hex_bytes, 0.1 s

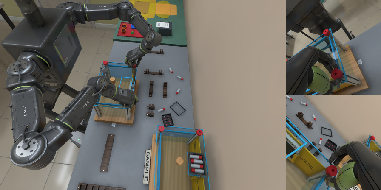R -63 680 397, 0 100 1, 99 0 15, 32, tips 15 24 124, 24 70 125, 7 71 125, -10 41 63, -21 38 57. L -38 679 670, 1 100 -1, 100 -1 2, 19, tips 15 -28 124, 23 -64 125, 6 -61 125, -10 -43 56, -22 -42 51. Base. Camera 892, 2 83 55, 100 -3 0

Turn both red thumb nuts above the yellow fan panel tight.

80080080080380063BAD4800800800800800800800800800800800800800800800800800800800800800F42800800800800800800800800800800800800800800800800800800
